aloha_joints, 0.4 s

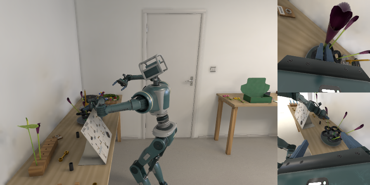R joints 112 50 -117 73 -4 64 -110, 562 -183 329, 11 93 -34, 93 3 37, 110. L joints 80 43 -86 97 22 -72 -63, 654 244 197, 84 25 -49, 50 -70 50, 6. Torso joints 379. Base. Camera -589 1452 837, 46 -85 -28, -88 -48 0
[1.391, 0.742, -1.500, 1.689, 0.389, -1.258, -1.094, 0.06, 1.946, 0.876, -2.041, 1.274, -0.065, 1.124, -1.913, 1.00, 0.379, 0.000, 0.000, 0.000]

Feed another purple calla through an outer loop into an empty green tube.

[1.378, 0.724, -1.504, 1.669, 0.373, -1.250, -1.084, 0.07, 1.946, 0.876, -2.041, 1.274, -0.064, 1.125, -1.913, 1.00, 0.379, 0.000, 0.000, 0.000]
